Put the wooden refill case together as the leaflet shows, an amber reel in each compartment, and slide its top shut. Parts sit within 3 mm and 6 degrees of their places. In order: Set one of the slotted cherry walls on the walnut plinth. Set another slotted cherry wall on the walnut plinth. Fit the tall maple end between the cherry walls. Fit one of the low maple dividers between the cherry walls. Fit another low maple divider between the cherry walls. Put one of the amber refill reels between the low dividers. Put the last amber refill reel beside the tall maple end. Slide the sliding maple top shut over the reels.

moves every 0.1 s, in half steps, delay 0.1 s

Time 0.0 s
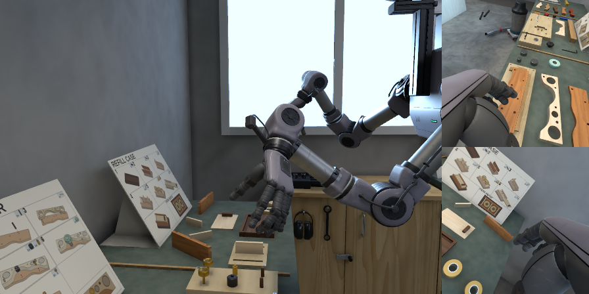C507 R567532608500600500401500517096t515488623i526605624m505606625r484606622l460602603e640539637 L512556433436577497466475591096t515512623i526395624m505394625r484394622l460398603e598563461

hold
R500496500 L500496500
R500486500e500486500 L500486500e500486500
R500472500e502472501 L500472500e500472500
R500460500e500460500 L500460500e500460500
R500450500e494454500 L500450500e496454501
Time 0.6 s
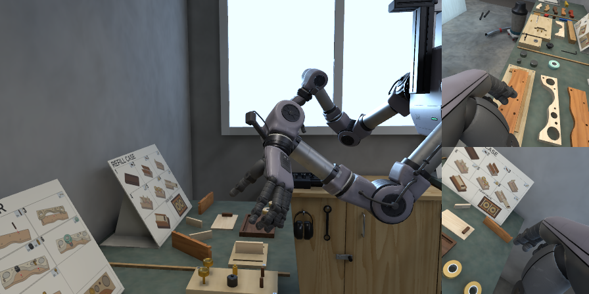C507 R567528608500600500401500517096t515488623i526605624m505606625r484606622l460602603e640534637 L512552433436577497466475591096t515512623i526395624m505394625r484394622l460398603e598558461

R500446500e492452500 L500446500e494452500
R500450500e496454499 L498450499e496454499
R500456500e498456499 L500456500e500456500
R500458500e500458500 L500458500e500456500
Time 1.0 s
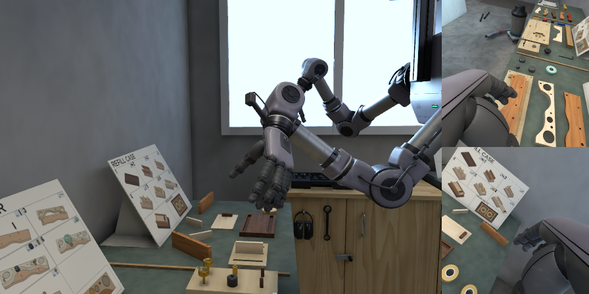C507 R567518608500600500401500517096t515488623i526605624m505606625r484606622l460602603e639525637 L512541433436577497466475591096t515512623i526395624m505394625r484394622l460398603e597548461

R500460500e502458501 L500460500e502458501
R500456500e500456500 L500456500e500456500
R500456500e500456500 L500456500e500456500
R500458500e500458500 L500458500e500458500
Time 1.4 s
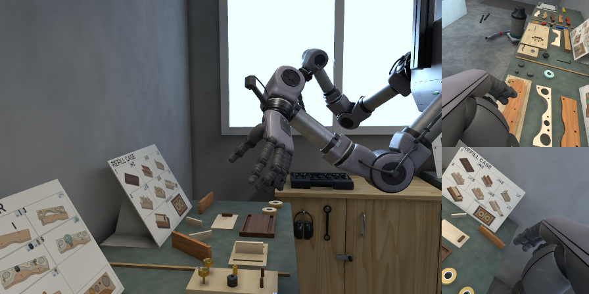C507 R567509608500600500401500517096t515488623i526605624m505606625r484606622l460602603e638516637 L512532433436577497466475591096t515512623i526395624m505394625r484394622l460398603e597540461

R500458500e500458500 L500458500e500458500
R500462500e502460501 L500462500e502460501
R500460500e502458501 L500460500e502458501
R500460500e504456501 L500460500e503456499
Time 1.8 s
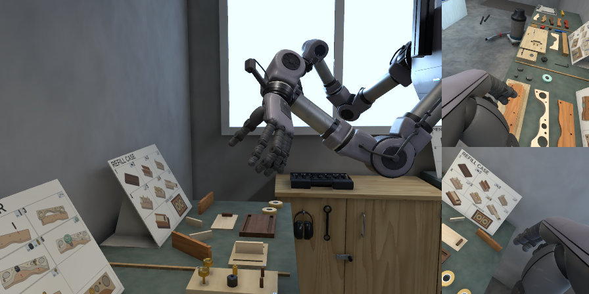C507 R567501608500600500401500517096t515488623i526605624m505606625r484606622l460602603e639507637 L512524433436577497466475591096t515512623i526395624m505394625r484394622l460398603e597531461

R500468500e508460500 L500468500e506460500
R500480500e508472500 L500480500e504472499
L500492500
hold
